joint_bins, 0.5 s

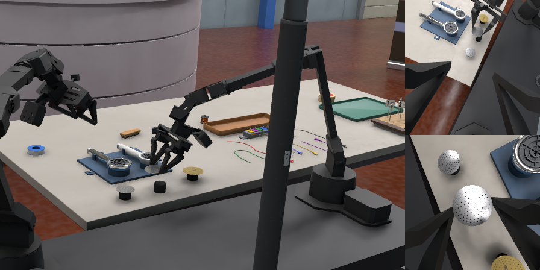R joints 58 18 98 17 42 144, 294 -27 66, 4 44 -90, 99 -12 -1, 59. L joints 39 -32 119 25 63 140, 238 226 250, 14 -60 -79, -96 -27 3, 66. Camera -1165 890 760, 77 -55 -33, -56 -82 7

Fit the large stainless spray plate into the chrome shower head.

110 174 30 89 198 177 218 128 128 128 128 128 128 255
